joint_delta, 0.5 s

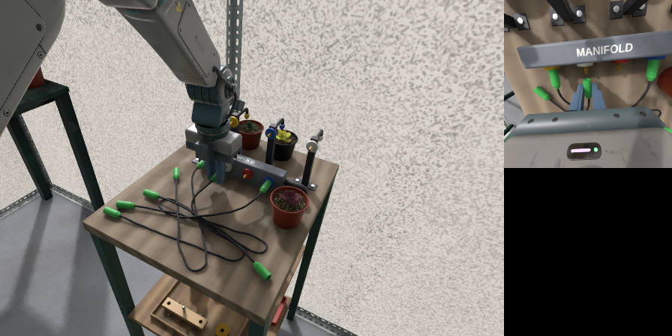R joints 1 49 -4 88 3 39 9, 649 -35 38, 6 -2 -100, -26 -97 0, 14. Torso joints 541. Camera 136 -206 477, 78 14 -61, 22 -97 6

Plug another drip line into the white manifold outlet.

R500505499494501501503486
